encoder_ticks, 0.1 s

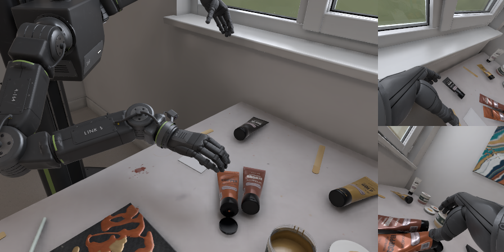R joints -6 59 0 118 -6 -53 81, 540 -439 113, 64 -13 -76, 63 -48 61, 46, tips 13 11 105, 18 70 105, 3 69 105, -10 71 102, -23 72 91. L joints 114 31 -93 97 89 -67 122, 556 -8 320, 5 -73 -68, -79 -44 42, 81, tips 13 10 103, 18 -89 104, 3 -89 105, -11 -90 102, -24 -88 86. Torso joints 603. Camera 496 -939 536, -3 84 -54, 100 4 1
1983,2718,2052,3391,1984,1451,2966,46,13,11,105,18,70,105,3,69,105,-10,71,102,-23,72,91,3348,2395,994,3153,3063,1288,3437,81,13,10,103,18,-89,104,3,-89,105,-11,-90,102,-24,-88,86,603

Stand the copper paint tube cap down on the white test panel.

2240,2729,1822,3296,2037,1352,2735,49,13,9,105,18,71,106,3,70,105,-10,71,102,-23,72,92,3348,2396,994,3154,3064,1288,3436,81,13,10,103,18,-89,104,3,-89,105,-11,-90,102,-24,-88,86,603
